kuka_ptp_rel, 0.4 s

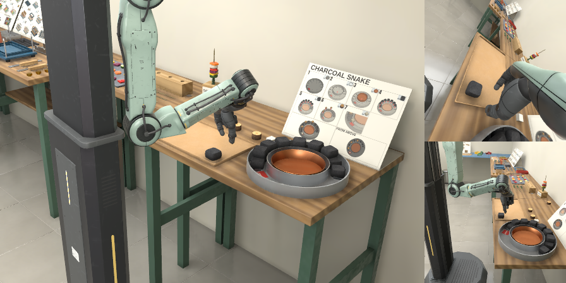R joints 18 -7 121 39 -106 -85, 415 19 94, 14 -3 -99, 20 98 0, 29, tips 19 22 149, 20 90 150, 8 52 90, -13 48 79. Torso joints 765. Base. Camera -647 -1196 836, 57 70 -43, 78 -63 3

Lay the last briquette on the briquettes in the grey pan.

PTP_REL {A1 -3.22, A2 -1.34, A3 -1.04, A4 0.77, A5 -1.63, A6 -8.76}
GRIP(30.1)
